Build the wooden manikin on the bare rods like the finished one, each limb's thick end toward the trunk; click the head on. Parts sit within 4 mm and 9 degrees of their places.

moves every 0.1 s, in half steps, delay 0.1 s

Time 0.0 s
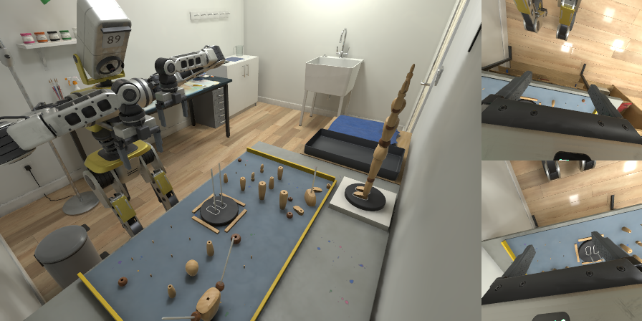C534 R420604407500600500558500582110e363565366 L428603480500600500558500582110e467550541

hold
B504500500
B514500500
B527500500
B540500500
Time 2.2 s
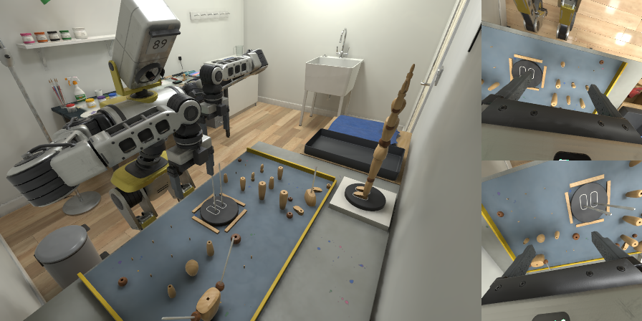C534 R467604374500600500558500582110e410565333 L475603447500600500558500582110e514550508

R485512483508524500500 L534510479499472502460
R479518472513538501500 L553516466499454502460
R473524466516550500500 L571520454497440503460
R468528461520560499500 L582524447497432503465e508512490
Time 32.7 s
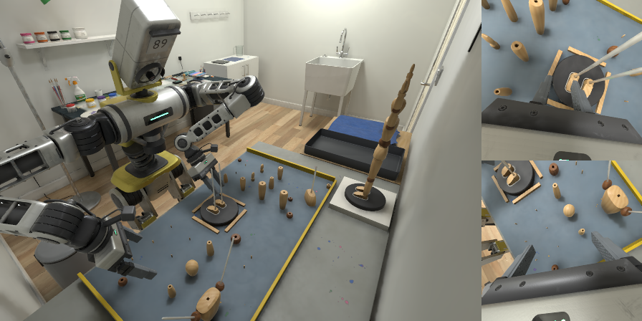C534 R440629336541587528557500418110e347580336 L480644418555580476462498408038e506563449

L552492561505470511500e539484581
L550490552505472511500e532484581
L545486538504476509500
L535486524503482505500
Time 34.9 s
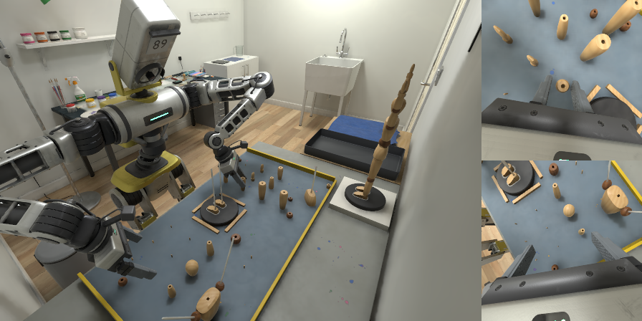C534 R440629336541587528557500418110e347580336 L501650433550587495491500400038e519566478

hold
hold
hold
hold
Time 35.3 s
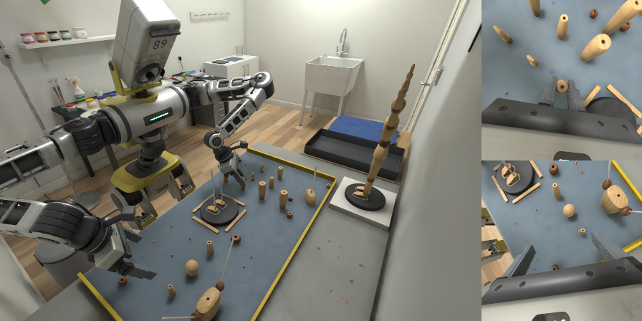C534 R440629336541587528557500418110e347580336 L501650433550587495491500400021e519566478

hold
L500482498
L498460499
L484440494
L466428488
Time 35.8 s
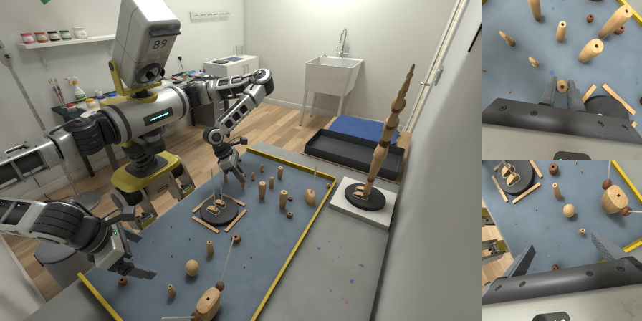C534 R440629336541587528557500418110e347580336 L500642432550587495491500400021e519562479

L445426479e478452462
L431432472e469452442
L427432464
L434430457
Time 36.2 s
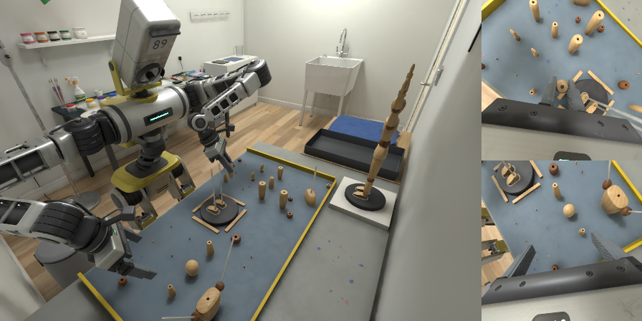C534 R440629336541587528557500418110e347580336 L486626426550586495490500400021e512551468

L444430448
L454428439
L463428433
L469430432
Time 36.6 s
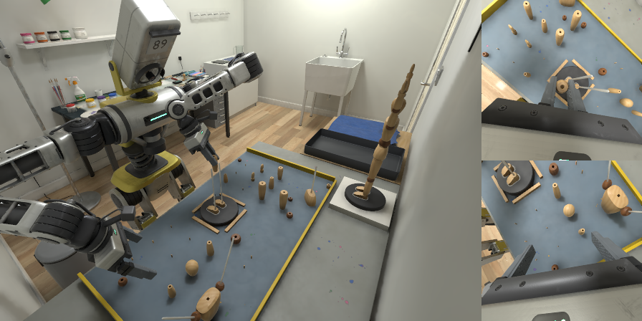C534 R440629336541587528557500418110e347580336 L475610413550587496491500400021e503544458

L477434434e454460472
L483442438e450454481
L488458453e464470486
L494472468
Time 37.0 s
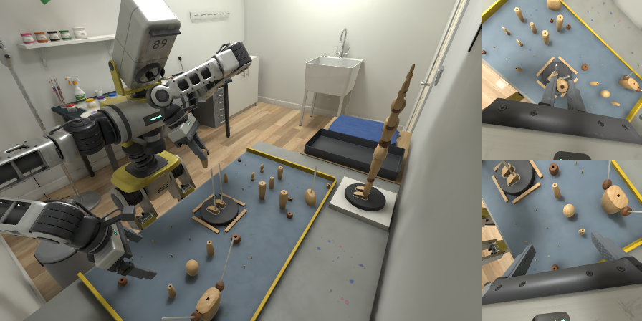C534 R440629336541587528557500418110e347580336 L470598400550587496491500400021e494536453

L498486484
hold
hold
hold
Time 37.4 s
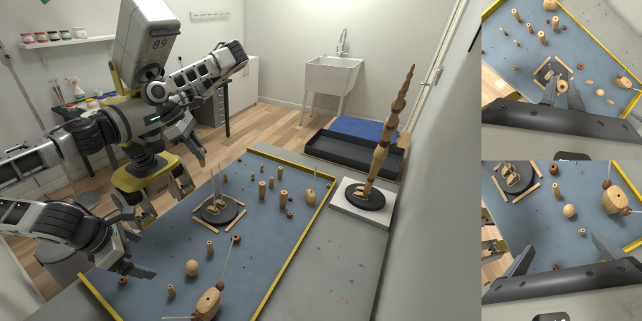C534 R440629336541587528557500418110e347580336 L470596398550587495491500400021e492536452

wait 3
L504500499
L508500500
L510500500500500502500
L510500500
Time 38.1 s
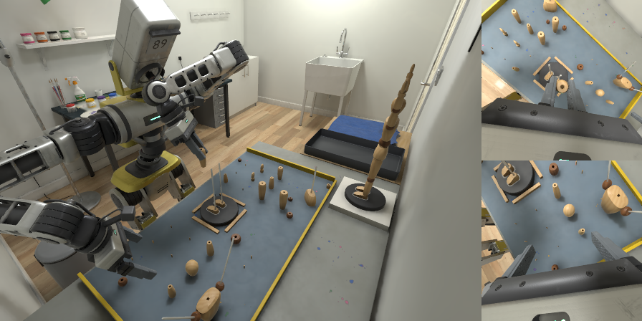C534 R440629336541587528557500418110e347580336 L471596398550587495491500400021e493536452

L510500498
L510502498
L510502500
L510500500499500502500
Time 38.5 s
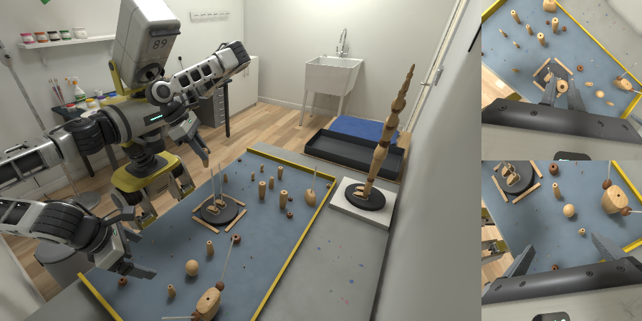C534 R440629336541587528557500418110e347580336 L473596398549587496491500400021e495537453

L510500500
L510500500
L508502500
L508502500
